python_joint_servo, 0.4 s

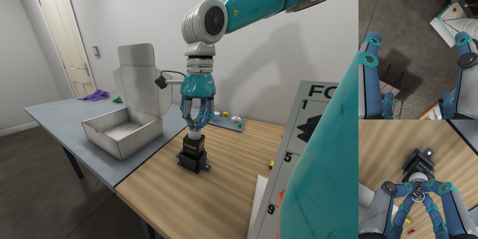R joints 82 85 -92 138 -94 68 -26, 314 -304 143, 1 2 -100, 10 -99 -2, 15, tips 0 -14 123, 14 0 123, 0 15 124, -15 0 122. L joints 76 79 -36 115 -67 115 -29, 358 328 378, 0 0 -100, 0 -100 0, 126, tips 0 73 123, 73 0 123, 0 -73 123, -73 0 123. Torso joints 467. Base. Head -46 26. Camera 141 -66 292, 63 -65 -43, -72 -70 0
right.servo_j([1.423, 1.483, -1.598, 2.403, -1.646, 1.195, -0.459])
right.gripper.move(0.015)
right.move_thumb(0.000, -0.014, 0.123)
right.move_index(0.014, 0.000, 0.123)
right.move_middle(0.000, 0.015, 0.124)
right.move_ring(-0.015, 0.000, 0.122)
left.servo_j([1.331, 1.380, -0.633, 2.009, -1.162, 2.006, -0.514])
left.gripper.move(0.126)
left.move_thumb(0.000, 0.073, 0.123)
left.move_index(0.073, 0.000, 0.123)
left.move_middle(0.000, -0.073, 0.123)
left.move_ring(-0.073, 0.000, 0.123)
torso.move(0.467)
base.move(0.000, 0.000, 0.000)
head.move(-0.798, 0.447)

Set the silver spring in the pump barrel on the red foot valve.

right.servo_j([1.417, 1.482, -1.600, 2.400, -1.652, 1.190, -0.461])
right.gripper.move(0.001)
right.move_thumb(0.000, -0.005, 0.119)
right.move_index(0.006, -0.002, 0.119)
right.move_middle(0.000, 0.004, 0.119)
right.move_ring(-0.006, -0.002, 0.119)
